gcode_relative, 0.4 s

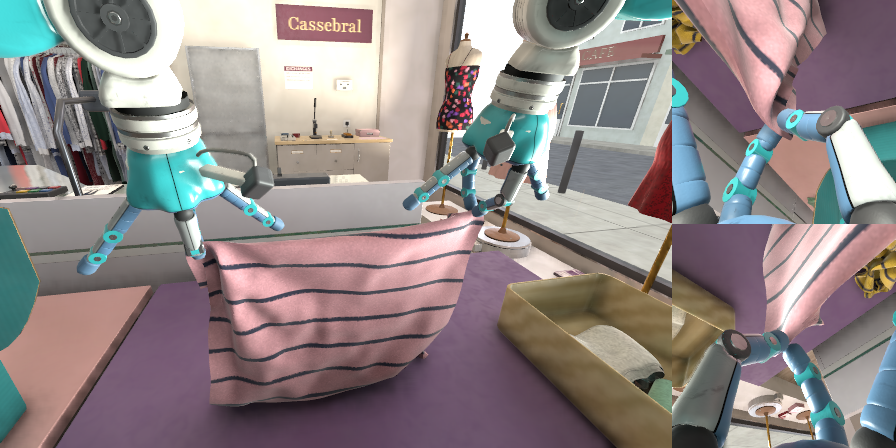R 481 -273 1099, 26 1 -96, 96 1 27, 0, tips 0 -5 121, 96 0 108, 0 9 122, -96 0 108. L 483 71 1073, 28 1 -96, -92 -26 -28, 0, tips 0 3 120, 92 0 112, 0 -10 122, -96 0 109. Base. Head -12 22. Camera 167 -19 1221, 91 -19 -38, -21 -98 0

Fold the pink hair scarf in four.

T1 G91 G1 X-26.8 Y0.3 Z-24.6 A0.1 B2.8 C-0.1 S0.0
T2 G91 G1 X-25.6 Y-0.5 Z-23.7 A-0.3 B2.2 C-0.1 S0.0
